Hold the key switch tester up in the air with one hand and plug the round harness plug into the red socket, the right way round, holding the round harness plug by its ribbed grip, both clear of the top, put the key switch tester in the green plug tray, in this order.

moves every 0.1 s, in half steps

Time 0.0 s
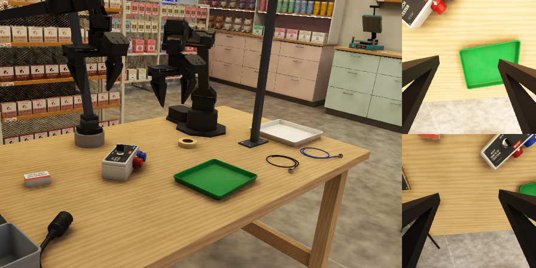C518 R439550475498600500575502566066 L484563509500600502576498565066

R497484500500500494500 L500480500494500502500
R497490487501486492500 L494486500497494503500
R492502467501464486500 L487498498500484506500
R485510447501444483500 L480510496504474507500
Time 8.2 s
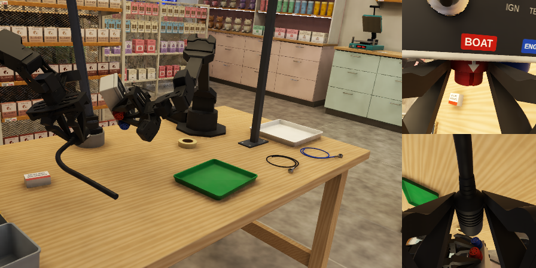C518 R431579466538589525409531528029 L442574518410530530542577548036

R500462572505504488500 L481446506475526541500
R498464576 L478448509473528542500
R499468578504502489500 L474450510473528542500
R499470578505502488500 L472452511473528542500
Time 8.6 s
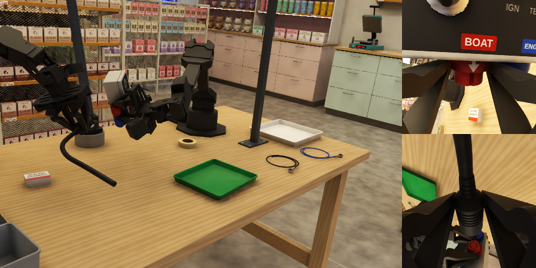C518 R430577477541588526411532532028 L440571519410516541531589533036

R501470574505504488500 L474454510473528539500
R507464568505504488500 L477456507475528538500
R513460563504502486500 L477458501476526537500
R518464559504500489500 L475462484481520530500
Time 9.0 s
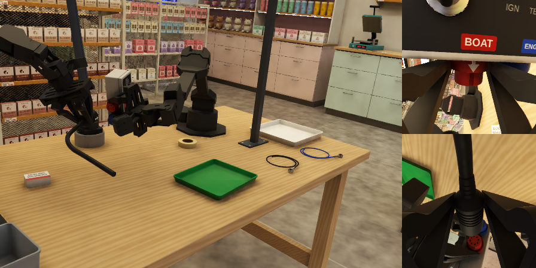C518 R430575488543586528412533535028 L437568520415505552518596519036

R522470552502500490500 L476468470486516523500
R522472540 L481470472489510515500
hold
hold
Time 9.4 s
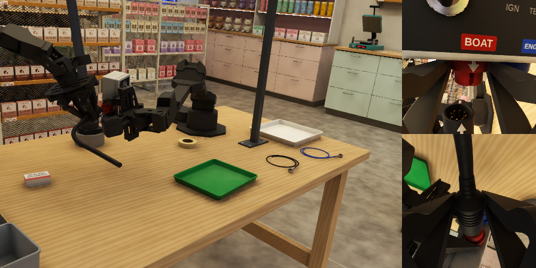C518 R431574494544585528413534535029 L435568515418501557512598515036

hold
hold
hold
R515480517498502494500
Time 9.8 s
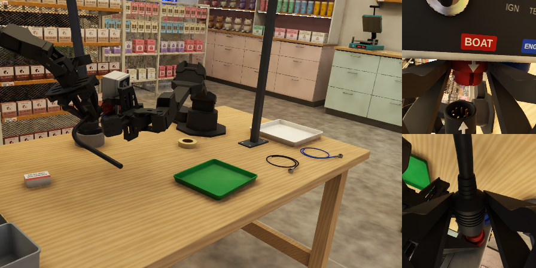C518 R432574495544585528413534535032 L434568515418501557511598514036

R517480525493504492500
R519480537491504492500
R519478539491504489500
R519478534492502491500
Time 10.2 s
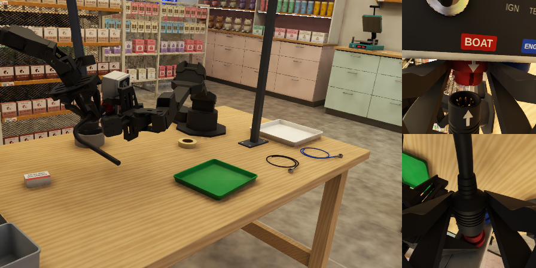C518 R432575497545586524414535536033 L434568515418501557511598514036

R519478528
R517478520498500491500
hold
hold
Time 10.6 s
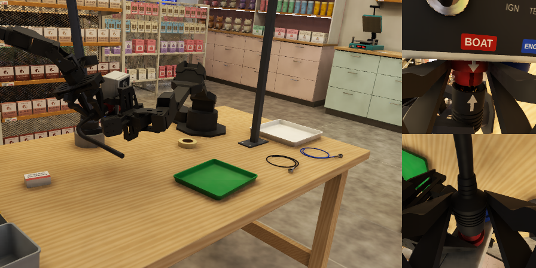C518 R433575501546586520414537536034 L434568515418501557511598514036

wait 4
R507478508
R505478509502498490500
R508478512
R510478515
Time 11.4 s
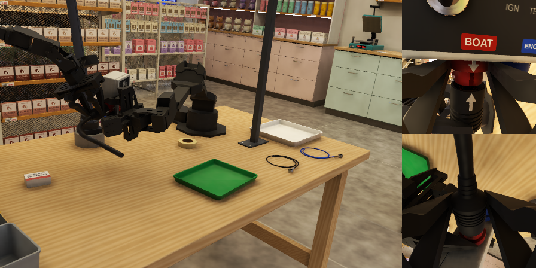C518 R434574501547586520415539536034 L434568515418501557511598514036

R509478519 L497470503
R509478522 L498470501494500505500
R510476526503498495500 L497470500
R510474526505496493500 L499470498494498505500
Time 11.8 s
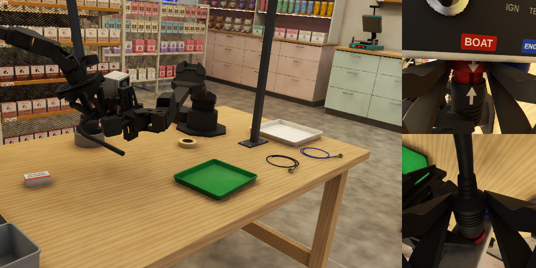C518 R434574503547586520415539536034 L434568515418501558511598514036

hold
hold
R507468544506492492500 L504474489494494505500
R506462567509490489500 L508476482494490505500
R499464586516486488500 L513468472494486508500
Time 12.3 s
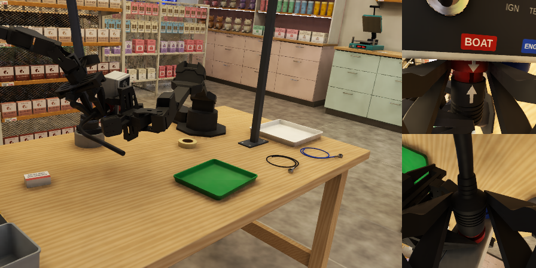C518 R434574503547586520415538536034 L435568515418501557511598514036

R491466604525480486500 L516462464492482509500
R489466608 L515460463492482509500
hold
hold
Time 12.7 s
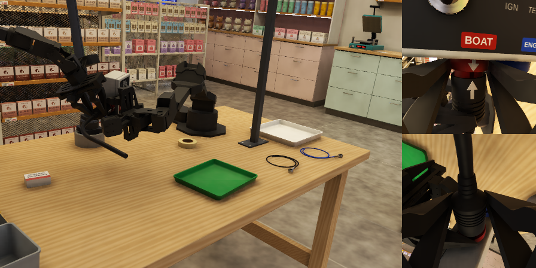C518 R435575504549584524415539537034 L435568515418500558511598515036

hold
R504482502502500496500 L501474502494500502500
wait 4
R507476526505496493500 L506476492494496502500
R508468552506492492500 L511482482496492501500
R507452574501488492500 L516496475497488500500
R504438592498484491500 L519506470500486497500
